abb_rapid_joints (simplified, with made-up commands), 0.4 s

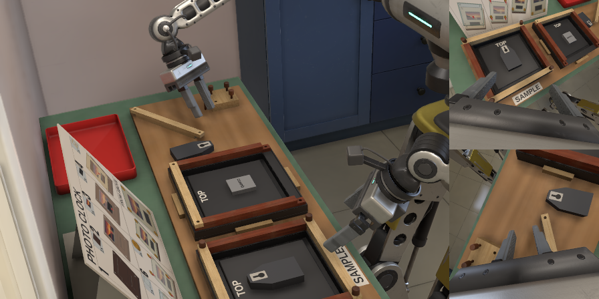R joints 83 62 -105 66 -59 84 -122, 430 -391 64, -24 41 -88, 86 51 0, 35. L joints 10 73 -18 134 -109 56 3, 388 213 143, 45 -46 -77, -71 -71 0, 110. Torso joints 435. Base. Camera 872 1083 955, -26 -79 -55, -93 36 -8
T_ROB_R: MoveAbsJ [83.4,61.5,-104.6,66.1,-59.4,84.0,-122.2], v10, fine, tool0;
T_ROB_R: g_MoveTo 35.2;
T_ROB_L: MoveAbsJ [9.8,73.2,-18.5,133.9,-109.2,55.5,2.5], v10, fine, tool0;
T_ROB_L: g_MoveTo 110.0;
Set_torso [434.7];
Set_base [0.0,0.0,0.0];

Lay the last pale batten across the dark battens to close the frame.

T_ROB_R: MoveAbsJ [83.1,59.8,-104.3,63.6,-59.1,84.6,-122.7], v30, fine, tool0;
Set_base [-0.2,0.0,0.0];
